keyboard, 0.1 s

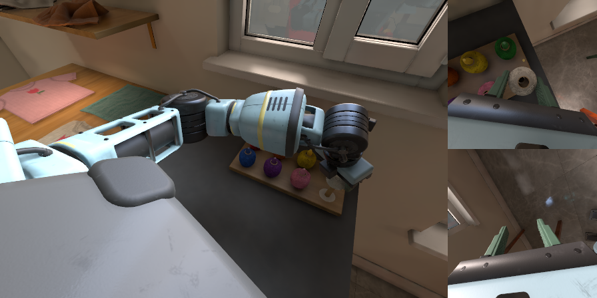R 393 608 -224, 34 87 34, -64 48 -60, 60. L 296 413 300, 40 90 16, 40 -1 -91, 53. Base. Head 46 46. Camera 1263, 0 72 70, 100 0 0

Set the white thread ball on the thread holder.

L> f2 x3
